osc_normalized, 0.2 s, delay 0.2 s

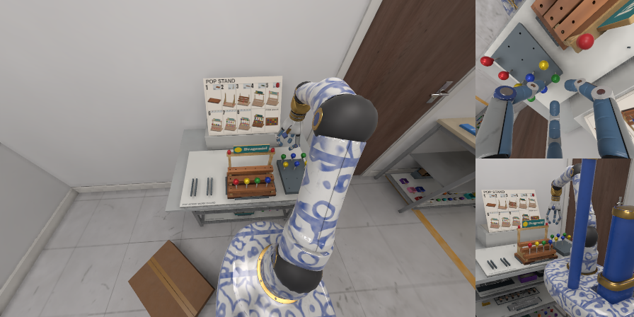R 535 -125 208, -1 2 -100, 94 33 0, 37, tips 0 -27 146, 24 13 146, -23 13 146. Base. Camera 17 146 738, 64 -4 -77, -7 -100 0

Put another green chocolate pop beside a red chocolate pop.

[0.027, -0.018, -0.221, 0.000, 0.001, 0.078, 0.47, 0.000, 0.000, 0.000, 0.000, 0.000, 0.000, 0.000, 0.000, 0.000, 0.000, 0.000, 0.000]
